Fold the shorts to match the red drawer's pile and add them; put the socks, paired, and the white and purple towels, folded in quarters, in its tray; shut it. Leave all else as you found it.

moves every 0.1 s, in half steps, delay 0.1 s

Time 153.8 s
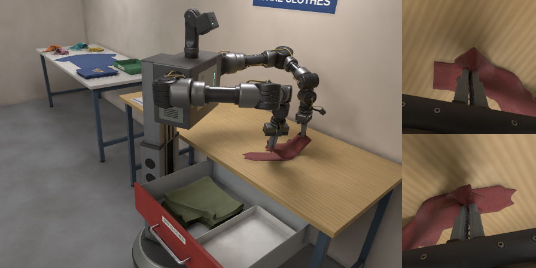C526 R587675586497598519401500487004e559589522 L637675619508600495443500418004e609584673

R468512536504502500500 L470514532505502507500
R488504512503500501500 L490504511
hold
hold
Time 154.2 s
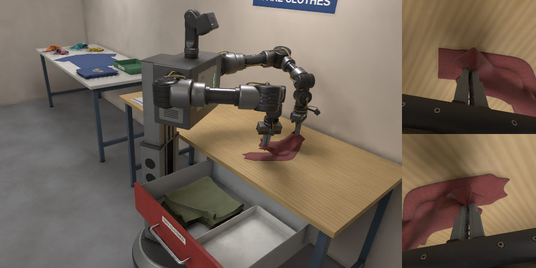C526 R582677592497598522401500488004e559592523 L632677625504600497442500418004e608585678

hold
hold
L499498503
hold
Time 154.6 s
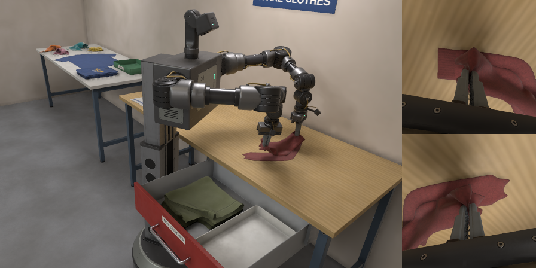C526 R582677591497598522401500488004e559592523 L632677624504600498442500418004e608585678

R500500500 L500498500
hold
hold
hold
hold
